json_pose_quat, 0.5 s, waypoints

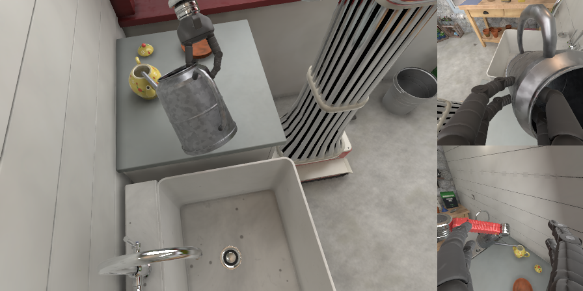R 446 -172 1561, 73 64 -24, 67 -74 7, 126, tips 18 -74 147, 18 74 147, -18 74 147, -18 -74 147. L 583 193 1176, -22 70 -68, 97 20 -11, 0, tips 18 16 145, 18 2 143, -18 -1 144, -18 11 143. Camera 626 667 1713, -4 -44 -90, -98 17 -4
{"right": {"position": [0.446, -0.172, 1.561], "rotation": [0.195, -0.727, -0.304, -0.584], "gripper": 0.126, "thumb": [0.018, -0.074, 0.147], "index": [0.018, 0.074, 0.147], "middle": [-0.018, 0.074, 0.147], "ring": [-0.018, -0.074, 0.147]}, "left": {"position": [0.583, 0.193, 1.176], "rotation": [0.341, -0.595, -0.696, -0.211], "gripper": 0.000, "thumb": [0.018, 0.016, 0.145], "index": [0.018, 0.002, 0.143], "middle": [-0.018, -0.001, 0.144], "ring": [-0.018, 0.011, 0.143]}}

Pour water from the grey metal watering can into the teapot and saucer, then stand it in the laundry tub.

{"right": {"position": [0.444, -0.173, 1.562], "rotation": [0.195, -0.726, -0.304, -0.585]}, "left": {"position": [0.583, 0.192, 1.179], "rotation": [0.339, -0.590, -0.698, -0.224], "thumb": [0.019, -0.012, 0.128], "index": [0.015, 0.030, 0.122], "middle": [-0.021, 0.033, 0.117], "ring": [-0.021, -0.019, 0.126]}}
